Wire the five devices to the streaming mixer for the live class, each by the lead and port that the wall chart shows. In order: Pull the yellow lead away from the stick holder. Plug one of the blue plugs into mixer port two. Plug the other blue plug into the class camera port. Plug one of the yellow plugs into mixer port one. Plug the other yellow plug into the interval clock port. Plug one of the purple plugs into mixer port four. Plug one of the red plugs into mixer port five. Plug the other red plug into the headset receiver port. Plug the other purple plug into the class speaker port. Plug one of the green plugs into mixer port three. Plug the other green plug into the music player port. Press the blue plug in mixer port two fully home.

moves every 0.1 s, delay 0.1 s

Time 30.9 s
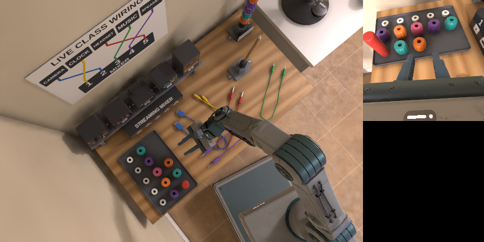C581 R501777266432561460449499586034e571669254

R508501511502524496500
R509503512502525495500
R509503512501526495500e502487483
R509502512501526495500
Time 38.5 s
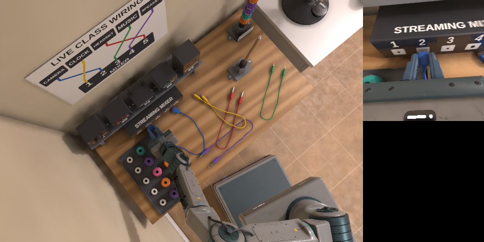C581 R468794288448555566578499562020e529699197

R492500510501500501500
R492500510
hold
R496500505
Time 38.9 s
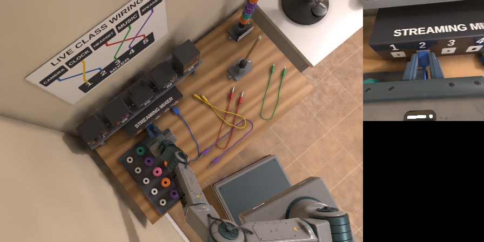C581 R467794289449556565578499562020e529699198

R498500502
R499500502
hold
hold
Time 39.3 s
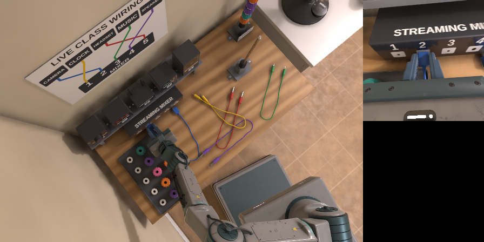C581 R467794289448555566578499562020e529699197

R500500500500500500500
hold
hold
hold
R500500501500500500514
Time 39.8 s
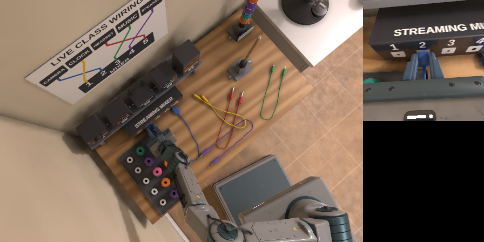C581 R467794289448555566578499562020e529699198

hold
hold
hold
R503496498
R511486493500502500500
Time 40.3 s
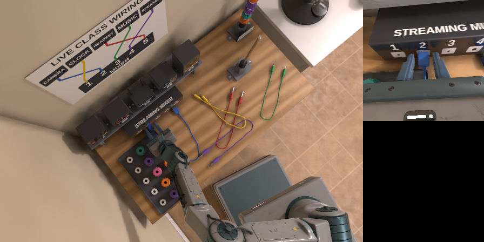C581 R467794289448555565578499562034e529699198

R521479492499504499500
R535479499496508497500
R545485511493511496500
R550489520492512496500
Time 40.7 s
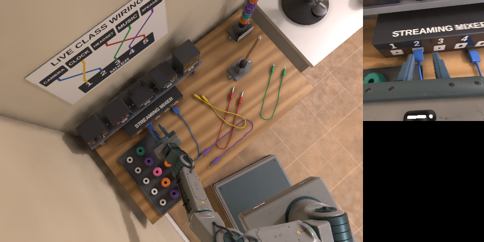C581 R475787287453557567581499558034e532691194

R549491522494509497500
R546491519498501499500e518471530
R538491513503494501500e519474531
R528494506506489504500e514483528
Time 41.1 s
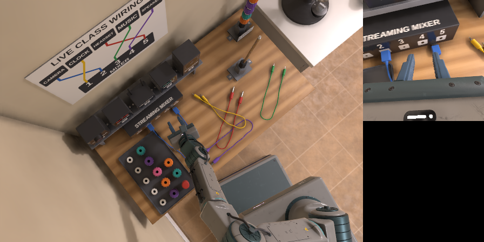C581 R495783295462564567587500549034e539679203

R517502500506488504500
R510513498504491503500
R505518500502495502500
R501513500
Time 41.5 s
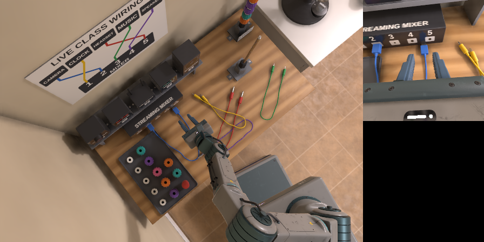C581 R504784297450557565579500561034e542676212

hold
hold
hold
hold
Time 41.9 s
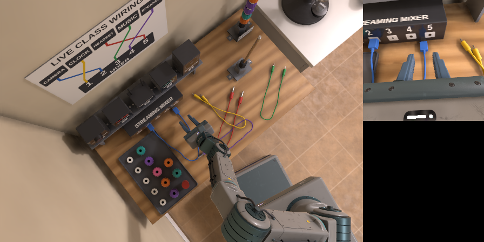C581 R504787296448556565578500562034e540679213

hold
R501499501
hold
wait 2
R492504509
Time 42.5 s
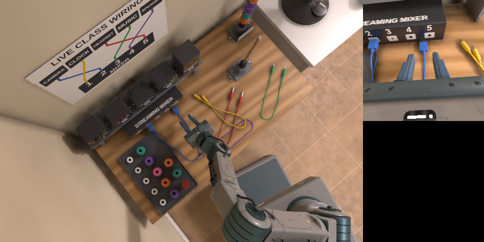C581 R504787297448556565578500562034e540679213

R485509518500499500500
R481513522
R483514521
R486514516500499500500
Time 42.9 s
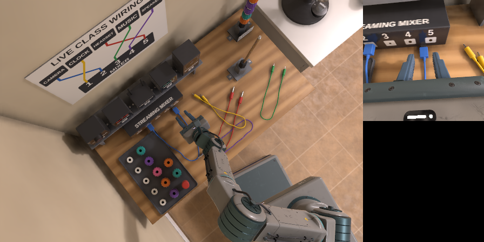C581 R499790303448556564578500563034e538684217

R490515512
R494514507
R497512505
R499508502
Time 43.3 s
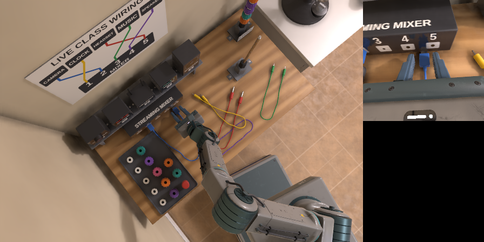C581 R495796308448556564577500563034e535691221

R500506501
hold
R500502500
R500502500500500499500
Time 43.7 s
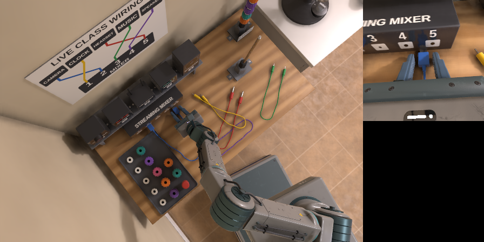C581 R494798309447556564577500563034e534693222

hold
hold
R500502500500500499466
hold
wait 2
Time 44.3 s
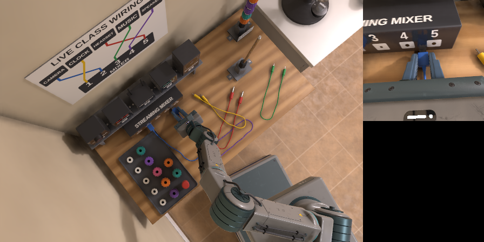C581 R494798308447556564577500564020e534693222

R503500500
R507488495e507484498
R510472488
R506455483498497499500
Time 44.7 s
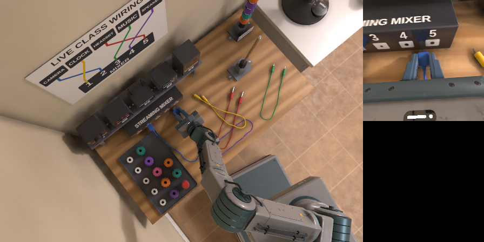C581 R496795307448556564577499563020e535691222

R497450482497494498500
R483451486495489496500
R471454488494486495500
R464456491493484494500
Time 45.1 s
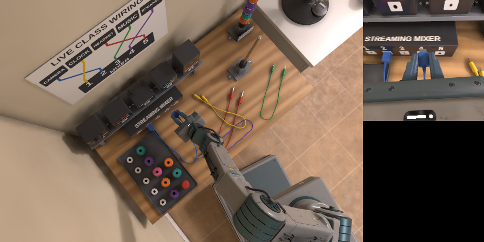C581 R492776300444561556570500571020e546672219

R462457491494484493500
R460460489495486494500
R458465486497489496500
R456473480
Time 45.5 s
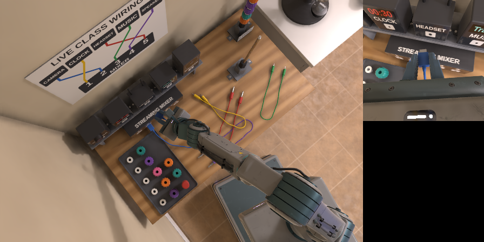C581 R477759296440570539554500584020e563661232

R454482473
R455495468501503502500
R459504468503507504500
R464509468504510505500e454520432
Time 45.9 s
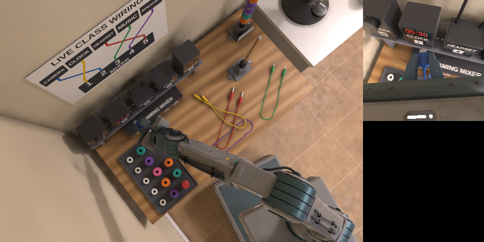C581 R459754286439570539554500584020e561663232

R467510469505512505500
R469512471505513506500
R466514468506514506500
R464516468507514506500
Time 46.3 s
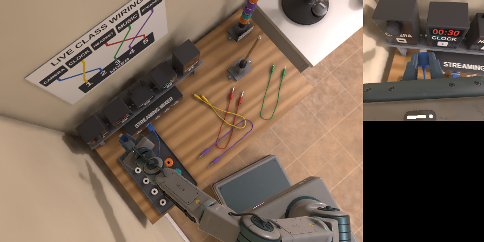C581 R445759273442563552567500574020e544673206

R464519478506512506500
R467522492505509505500
R474522507503506502500
R482518514
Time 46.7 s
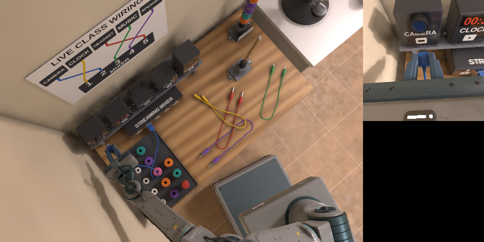C581 R431767266448555565578500563020e532693190

R491509512
hold
R500499498
hold
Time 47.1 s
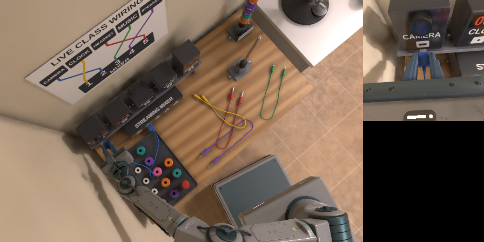C581 R428770270448555566578499562020e529700195

hold
R500499502
R499498502500500501500
R499497503
R499497503
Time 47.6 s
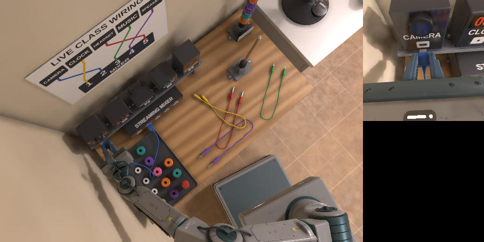C581 R428770270448554566578500562020e529700195

R498497504
R497499504
R496500505
R496500506
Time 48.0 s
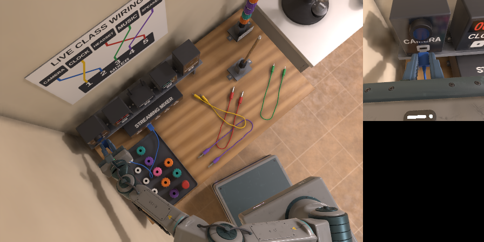C581 R427769271448554566578500562020e529700197

hold
hold
hold
R498500503
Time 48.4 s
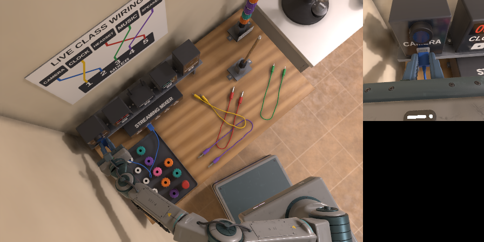C581 R426769272448554566578500562020e528701198

R497500505
R496500506
R495500507
R495500507
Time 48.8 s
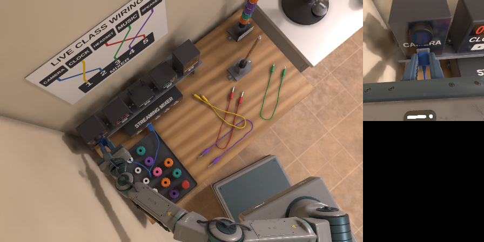C581 R426769272448555566578500562020e528701199

R494500508
R494500509
R495500508
hold
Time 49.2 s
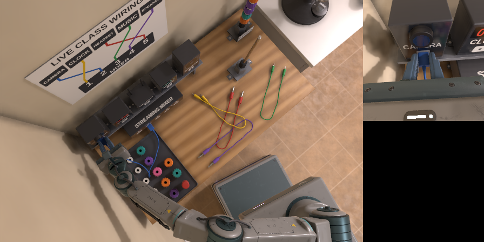C581 R425769273448555566578500562020e528701201

hold
R497500505
R499500502
hold
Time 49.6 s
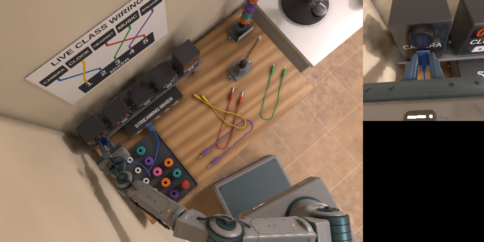C581 R425769273448555565578500562020e528701201

hold
R500500503
R499500502
R500500500500500500500
hold
R500500501
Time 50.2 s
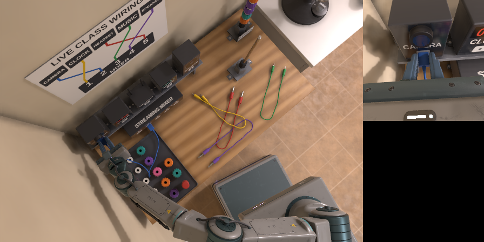C581 R425769273448555565578500562020e528701201

hold
R500500500
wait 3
R500500500500500500511
hold
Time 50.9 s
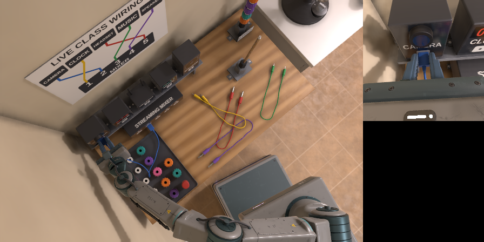C581 R425769273448555566578500562020e528701201

hold
R505493496
R513483491500499500500
R526478491498496498500
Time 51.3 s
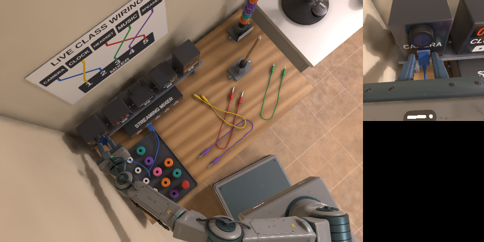C581 R426768273448555566578500562031e529700200

R540482499496493496500
R549490508493491494500
R553495512492489492500
R553498514492488491500
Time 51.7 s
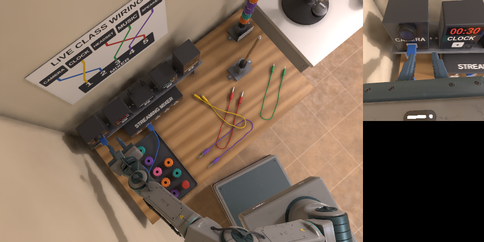C581 R440761271445560558573500569031e537682197

R553499515492488491500
R552500515493488492500
R551501517494488493500
R550503518495489494500
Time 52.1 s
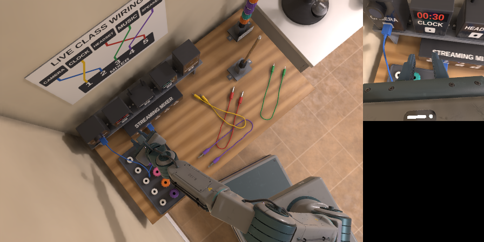C581 R461761277445572543561499580031e553665217

R549504521497491495500
R549506523498492497500
R547509523499492498500
R546511526499493500500
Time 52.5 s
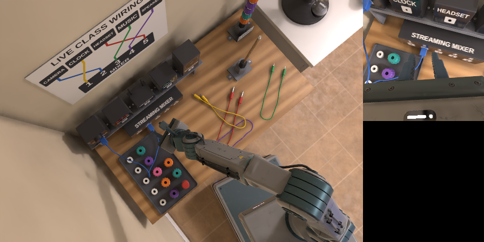C581 R481762285445577532549499587031e570658236

R545512527500494502500e527499524
R544514529501496504500e518501517
R542515529502497504500e512503515
R541516530502497505500e509506517
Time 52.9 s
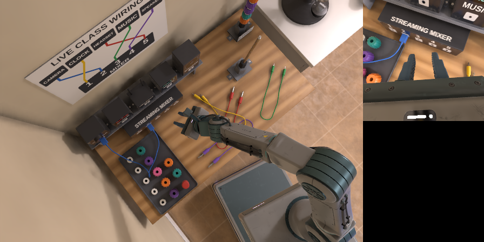C581 R499767296441575528542499591031e581657246

R541517530502497506500e509509520
R541517530502497506500e511512524
R539517531503497506500e513514526
R536518528502498506500
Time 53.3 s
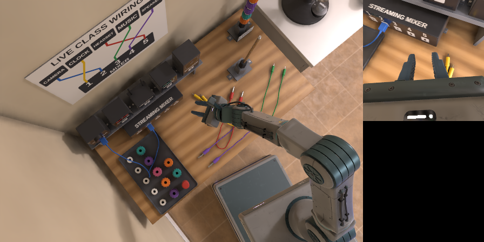C581 R516774308434570527538499593031e585660253

R531520523502498505500
R521522516
R511525509501499502500
R504520504
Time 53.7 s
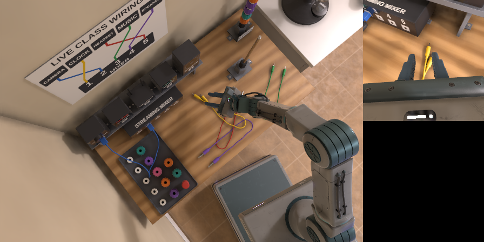C581 R529782318429565527535499594031e589667264

hold
hold
hold
hold
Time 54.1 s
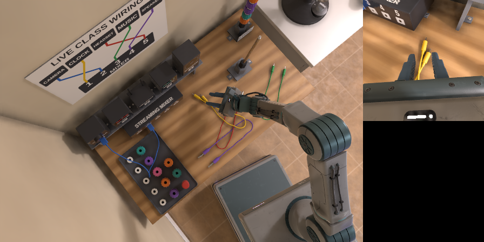C581 R530787319428564527535499594031e588671267

hold
hold
R500500499
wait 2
R498501501
R490504504
R480508508
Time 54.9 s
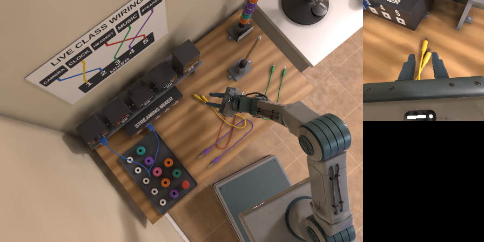C581 R529787319428564527535499594031e588671267

R475512511499500500500
R476515511
R482516508
R486515505
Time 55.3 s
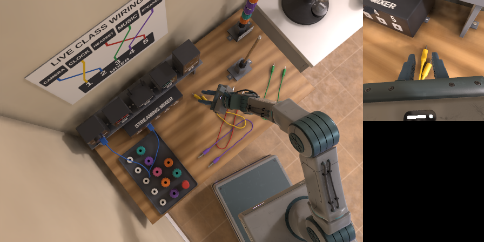C581 R521791323428564527535500594031e584677270

R492513504
R496511503
R498509501
R499506500
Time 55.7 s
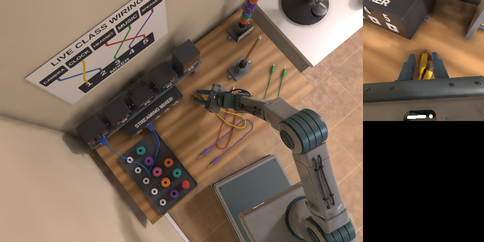C581 R516797325428564527535500594031e580683272

R500504500
hold
hold
R500504500499500499469
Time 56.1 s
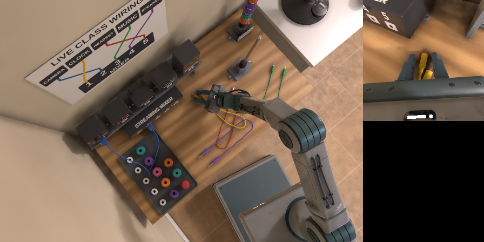C581 R516798325427563527535500594031e580684273

hold
hold
R498504498
R497495497
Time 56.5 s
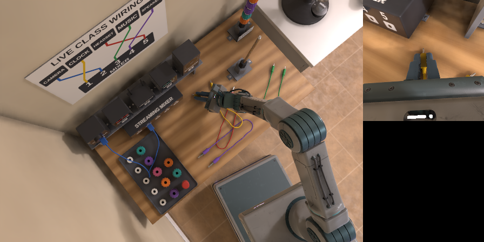C581 R517798325428564527535500594011e580684273

R496480495
R492464489500501499500
R487458479500503498500
R480462469499504498500
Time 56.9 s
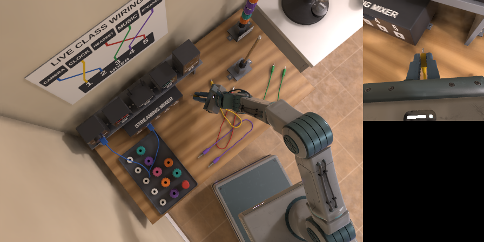C581 R514788322429565527536500593011e581678269

R475468462499505497500
R473473459499506497500
R470476458499506498500
R469479460500508499500e474483450
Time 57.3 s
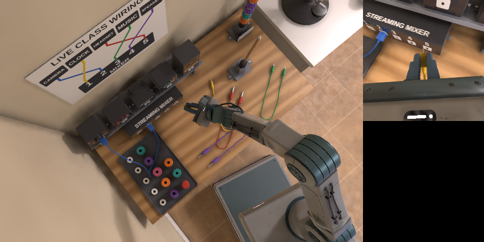C581 R504776306433568531543500590011e577665253

R466481461500510499500e469488444
R462484462501512500500e466494440
R460487464502513501500
R460490467502514501500
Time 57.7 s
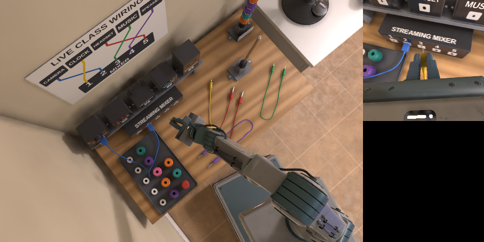C581 R490768290438568540555500583011e566659232

R459492469503515502500
R459496471503516502500
R459505473504515503500
R462517479504513502500
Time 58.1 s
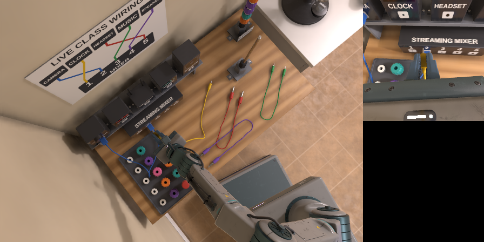C581 R474766278447565554571500570011e550665204

R472535491503508502500
R483547503501504501500
R492550510
R495545509
